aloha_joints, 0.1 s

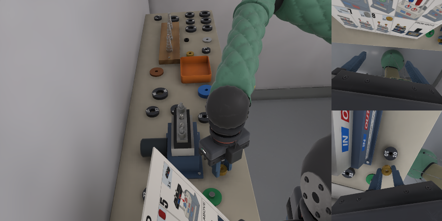R joints 106 35 -99 117 -78 84 -48, 644 -37 33, 0 0 -100, -78 -63 0, 27. L joints 120 60 -89 125 -62 103 -112, 553 263 233, 0 0 -100, 0 -100 0, 110. Torso joints 467. Camera 666 401 633, 18 -72 -67, -98 -17 -8
[2.090, 1.055, -1.553, 2.177, -1.091, 1.801, -1.961, 1.00, 1.856, 0.611, -1.735, 2.047, -1.369, 1.467, -0.844, 0.24, 0.467]

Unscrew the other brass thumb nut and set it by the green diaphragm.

[2.091, 1.056, -1.552, 2.178, -1.090, 1.801, -1.961, 1.00, 1.839, 0.611, -1.746, 2.053, -1.390, 1.453, -0.835, 0.00, 0.467]
